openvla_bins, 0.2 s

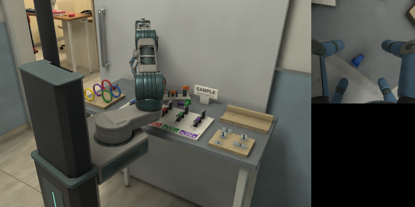R -77 -177 1640, -2 90 44, -84 -25 49, 103, tips 0 -61 158, 61 0 157, 0 61 158, -61 0 158. Base. Camera 682, 1 -89 -45

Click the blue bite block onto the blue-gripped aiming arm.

124 139 140 128 128 128 164 128 128 128 128 128 128 128 128 128 128 128 128 128 128 128
